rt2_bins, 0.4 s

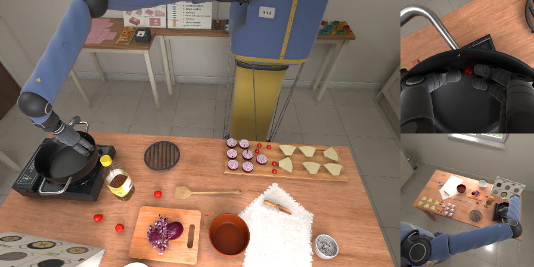R 696 -804 123, -21 6 -98, 41 91 -3, 23, tips 0 -24 158, 15 22 160, -15 21 159. Base. Camera 1222 -150 970, -63 -13 -77, -17 98 -3

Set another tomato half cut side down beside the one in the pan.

0 126 139 185 128 127 130 216 128 128 128 128 128 128 128 128 129 128 128 128
